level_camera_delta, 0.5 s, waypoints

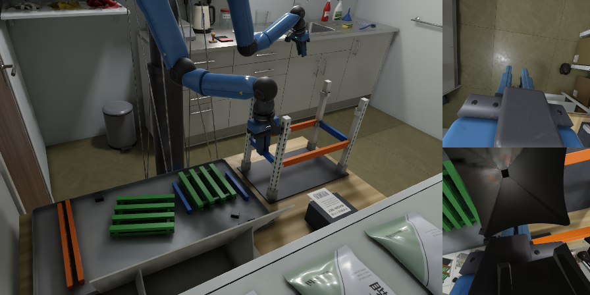R 170 579 858, 10 99 4, 88 -11 46, 11. L 470 486 1683, 34 92 19, 44 2 -90, 22. Base. Camera 730, 3 56 83, 100 -5 0

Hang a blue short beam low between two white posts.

R500502500500500500515 L500500500 B500500500
